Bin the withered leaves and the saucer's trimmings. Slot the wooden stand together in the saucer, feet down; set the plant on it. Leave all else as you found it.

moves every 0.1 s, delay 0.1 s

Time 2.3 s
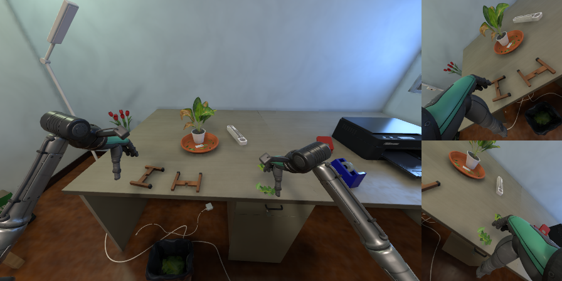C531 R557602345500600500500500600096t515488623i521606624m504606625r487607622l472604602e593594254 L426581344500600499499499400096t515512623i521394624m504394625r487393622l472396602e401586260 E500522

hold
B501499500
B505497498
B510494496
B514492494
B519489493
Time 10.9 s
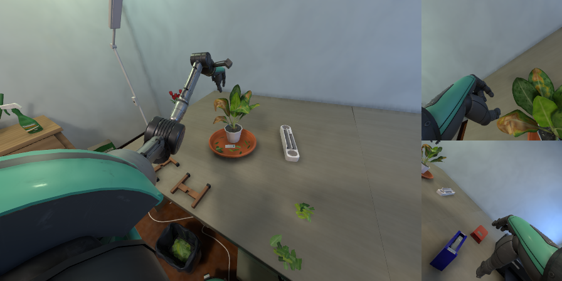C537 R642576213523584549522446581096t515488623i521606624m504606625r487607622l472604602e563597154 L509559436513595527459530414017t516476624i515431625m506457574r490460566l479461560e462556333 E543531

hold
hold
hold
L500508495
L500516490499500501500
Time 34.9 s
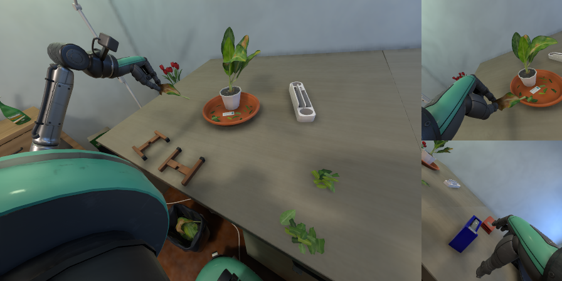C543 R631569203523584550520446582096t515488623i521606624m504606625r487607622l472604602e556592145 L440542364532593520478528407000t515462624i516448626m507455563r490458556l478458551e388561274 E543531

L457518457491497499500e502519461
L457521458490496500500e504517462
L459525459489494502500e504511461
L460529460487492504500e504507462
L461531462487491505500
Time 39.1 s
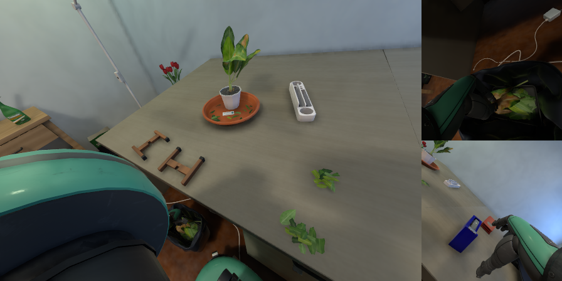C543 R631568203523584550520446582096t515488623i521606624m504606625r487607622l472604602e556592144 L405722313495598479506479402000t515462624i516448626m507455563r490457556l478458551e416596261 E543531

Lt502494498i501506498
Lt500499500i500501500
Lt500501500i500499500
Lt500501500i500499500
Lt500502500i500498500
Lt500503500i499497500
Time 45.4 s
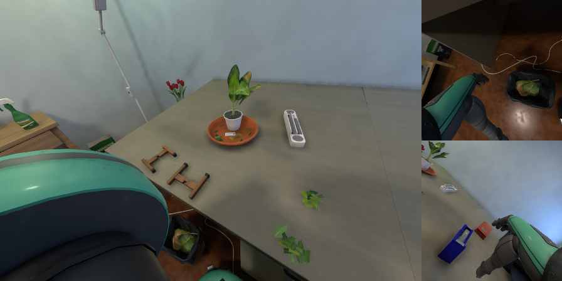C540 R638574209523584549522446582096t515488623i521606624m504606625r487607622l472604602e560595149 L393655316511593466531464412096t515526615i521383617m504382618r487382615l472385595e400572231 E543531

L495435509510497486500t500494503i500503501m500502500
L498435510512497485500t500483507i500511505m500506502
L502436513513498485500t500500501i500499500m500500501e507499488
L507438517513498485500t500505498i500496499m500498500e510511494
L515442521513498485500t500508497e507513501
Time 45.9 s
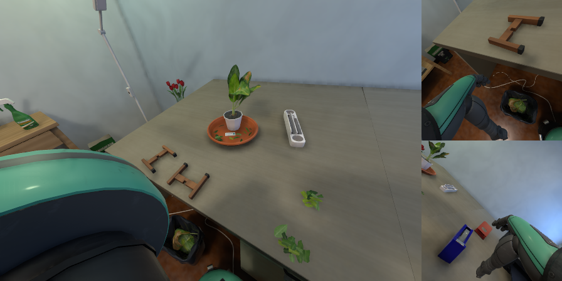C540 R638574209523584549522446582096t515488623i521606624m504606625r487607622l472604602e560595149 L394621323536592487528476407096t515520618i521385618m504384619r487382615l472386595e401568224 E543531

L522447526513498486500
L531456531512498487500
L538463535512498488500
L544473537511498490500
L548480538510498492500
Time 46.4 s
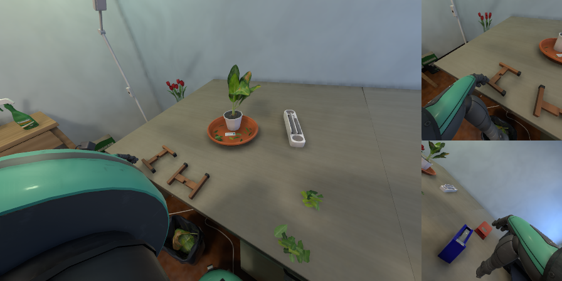C540 R638574209523584549522446582096t515488623i521606624m504606625r487607622l472604602e560595149 L412599340555583508527491404096t515523617i521383618m504383619r487382615l472386595e401574230 E543531

L550486539509498493500
L550489539508498493500
L551492540507498493500
L551494540506497494500
L551496540506497494500
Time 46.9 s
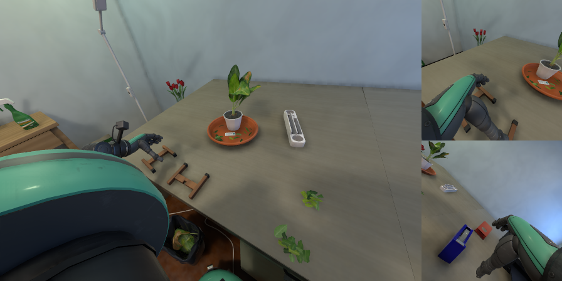C540 R638574209523584549522446582096t515488623i521606624m504606625r487607622l472604602e560595149 L439593361564574520530500405096t515523617i521383618m504383619r487382615l472386595e401583248 E543531

L550498540505496493500
L550501540504496493500e514516544
L550503541504496493500e518515544
L550505541503496493500
L549507541502495492500
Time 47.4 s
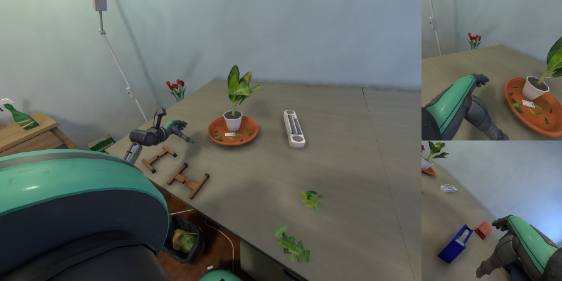C540 R638574209523584549522446582096t515488623i521606624m504606625r487607622l472604602e560595149 L466594383571563530537502407096t515523617i521383618m504383619r487382615l472386595e410591271 E543531

L549507540502495493500
L547507539502495493500
L539506532502496494500
L528505523501497496500
L516503512
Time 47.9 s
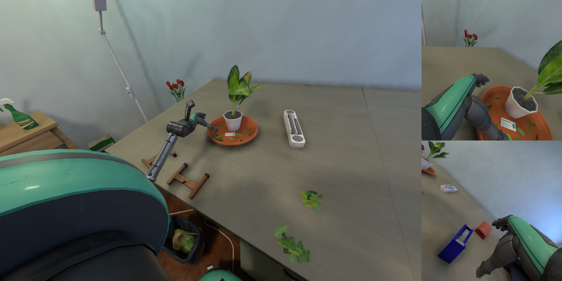C540 R638574209523584549522446582096t515488623i521606624m504606625r487607622l472604602e560595149 L488596401576554537543500410096t515523617i521383618m504383619r487382615l472386595e427597288 E543531

L506502504500499499500
hold
hold
hold
L500500500
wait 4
L509503506e504499507
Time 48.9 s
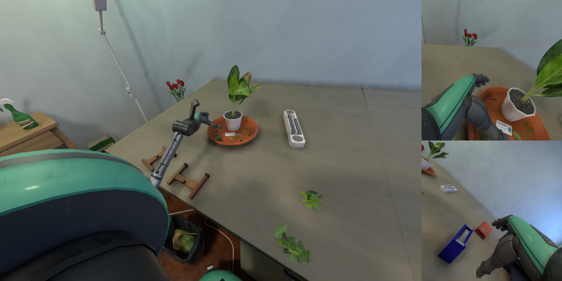C540 R638574209523584549522446582096t515488623i521606624m504606625r487607622l472604602e560595149 L490597402576553537544500410096t515523617i521383618m504383619r487382615l472386595e430598289 E543531

L519506513
L526508517
L529508518
L529507517
L527506515
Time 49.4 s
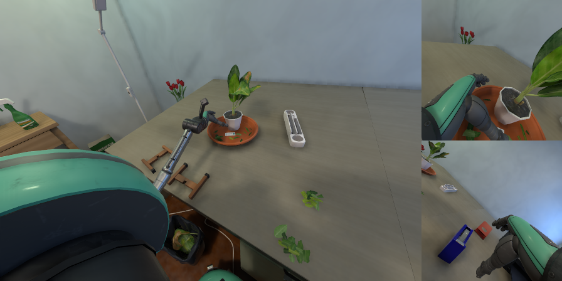C540 R638574209523584549522446582096t515488623i521606624m504606625r487607622l472604602e560595149 L501600410576553537544500410096t515523617i521383618m504383619r487382615l472386595e440597297 E543531

L525506512
L523505511
L521504510
L517503509
L510502505
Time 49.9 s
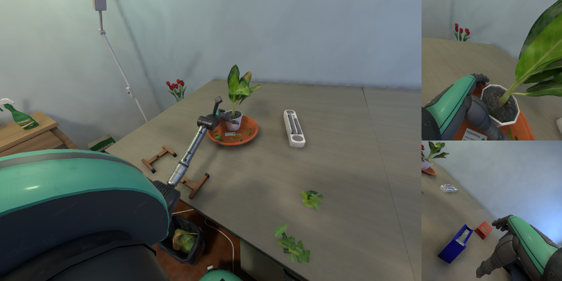C540 R638574209523584549522446582096t515488623i521606624m504606625r487607622l472604602e560595149 L514603416576553537544500410096t515523617i521383618m504383619r487382615l472386595e451596302 E543531

hold
hold
hold
hold
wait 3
L502500498t500494503i500507504m500505503r500504503l500505504
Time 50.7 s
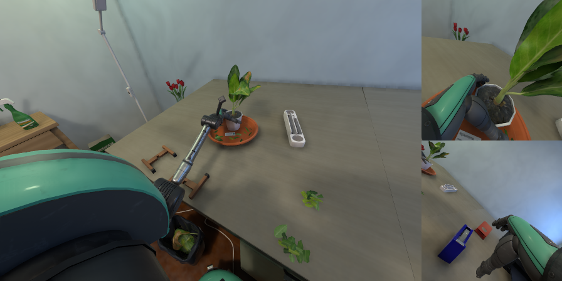C540 R638574209523584549522446582096t515488623i521606624m504606625r487607622l472604602e560595149 L515604417576553537544500410096t515523617i521383618m504383619r487382615l472386595e452595302 E543531

L503499497
L504499497501500500500i500507504m500505503r500505503l500505504
L503499497t500499501i500504502m500505503r500505503l500504503
L502500498r500505503
Lt500498501
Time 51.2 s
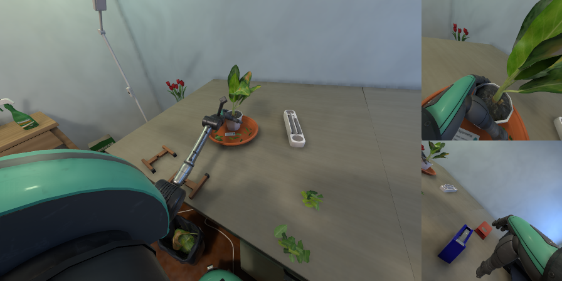C540 R638574209523584549522446582096t515488623i521606624m504606625r487607622l472604602e560595149 L517603416576553538544501410096t515518620i521391623m504391624r488390620l472393600e453596301 E543531

Lt500497501i500503501m500500499r500506502l500504502
Lt500491502i500506502m500501500l500504503
Lt499496502i500504502m500508502r500505501
Lt501490503i500504502m500512502r499511502l498505503
Lt502485503m499512501r498512502l497510505
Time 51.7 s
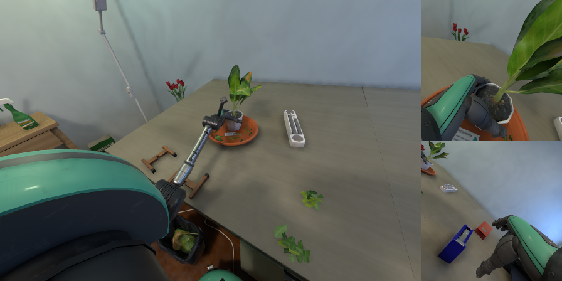C540 R638574209523584549522446582096t515488623i521606624m504606625r487607622l472604602e560595149 L517603416576553538544501410096t514514622i521391623m504399625r487399622l471398604e453596301 E543531

Lt503479504i500506502m499512500r496512502l497510505
Lt502484503i500508502m499511500r497512501l498510504
Li499509503m499512500r499512500l498511503
Li499507503r499512500l499511503
Lt500483503i500505501m500512499r499512500l499511502
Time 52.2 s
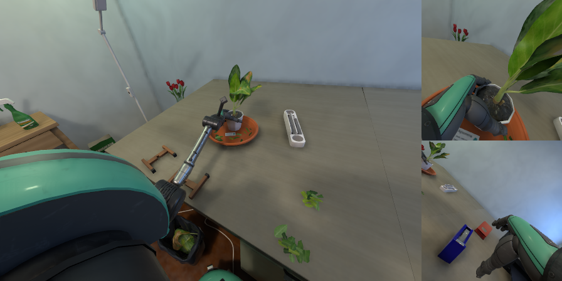C540 R638574209523584549522446582096t515488623i521606624m504606625r487607622l472604602e560595149 L517603416576553538544501410096t517511623i521393624m503406626r483412624l467416611e453596301 E543531

Ll500511501
Li500502501r500512499l500511501
hold
Li500503501l502510500
Lt497483503i500506502r501510499l502510500
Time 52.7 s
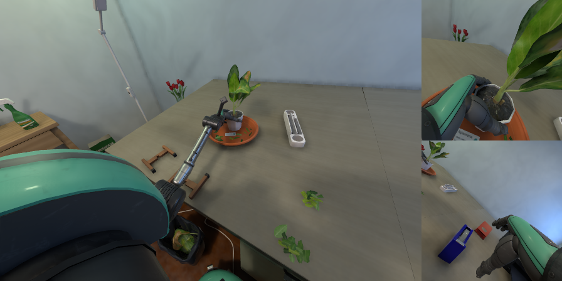C540 R638574209523584549522446582096t515488623i521606624m504606625r487607622l472604602e560595149 L517603416576553538544502410095t519510623i521393624m502406625r481414624l465427612e453596301 E543531

L501499499l502510500
L500488500t495483503m501510499l503510500
L500475500l504508499e496495507
L501461497t495482503i500504501e497493509
L503457490500499499500e501496505
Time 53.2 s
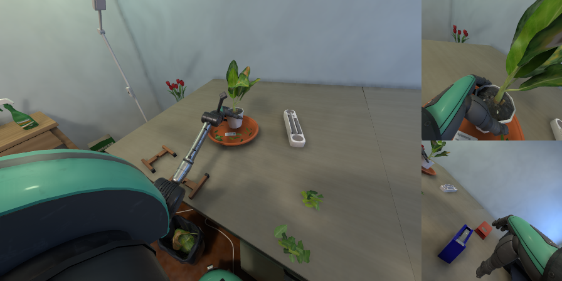C540 R638574209523584549522446582096t515488623i521606624m504606625r487607622l472604602e560595149 L517595415576553538544501410093t518510623i521396625m502408625r481416624l464432612e452595303 E543531

L508464478500496499500e507503495
L514476466500494499500
L518488458500493499500
L519494454500493499500
L520497453499493499500e515515473
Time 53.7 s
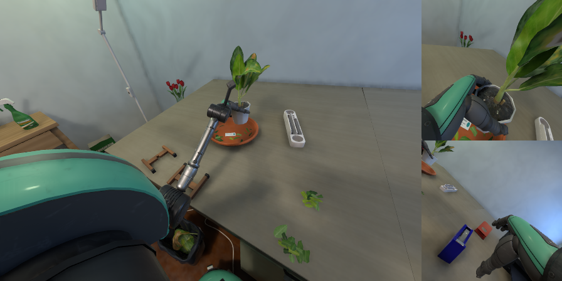C540 R638574209523584549522446582096t515488623i521606624m504606625r487607622l472604602e560595149 L524584398572552545553500415093t518510623i521396625m502408625r481416624l464433612e458600295 E543531

L520498454499493500500e507510479
L521501455500493500500e501507485
L522502455500492499500e498504490
L523505454499492499500e498502495
L524506455500493499500e503501496
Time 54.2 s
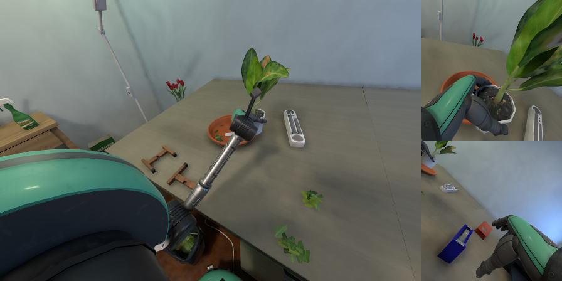C540 R638574209523584549522446582096t515488623i521606624m504606625r487607622l472604602e560595149 L534585375565552555565499424093t518510623i521396625m502408625r481416624l464433612e460604287 E543531

L524508456500493500500e507501497
L525510457499493500500e511500499
L525510458499492499500e513498503
L524512460500493499500e514497504
L519517468500495500500e510497504
